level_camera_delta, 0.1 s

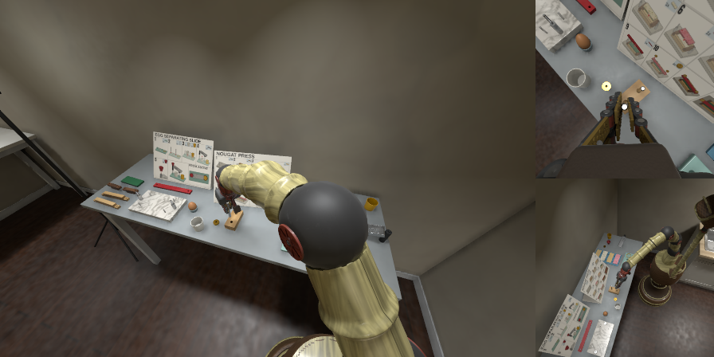R -182 655 523, -19 94 29, 83 0 55, 11. Camera 806, 0 67 74, 100 0 0

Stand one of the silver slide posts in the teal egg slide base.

R504500499500500500490
